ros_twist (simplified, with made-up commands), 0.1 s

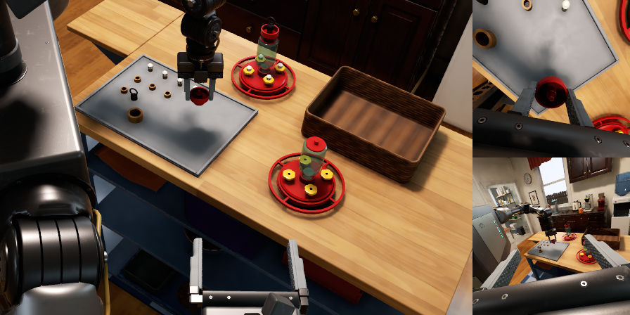R 300 -304 1377, 30 95 -7, 95 -30 -1, 110. L 459 381 1012, 0 0 -100, 97 -26 0, 49. Camera 117 -651 1985, 28 61 -74, 94 -33 7

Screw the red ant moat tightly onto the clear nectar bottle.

right_twist: {linear: {x: 0.000, y: 0.000, z: 0.000}, angular: {x: 0.00, y: 0.00, z: 0.00}}
right_gripper: {position: 0.110}
left_twist: {linear: {x: 0.153, y: -0.195, z: 0.095}, angular: {x: 0.01, y: 0.00, z: 1.82}}
left_gripper: {position: 0.039}
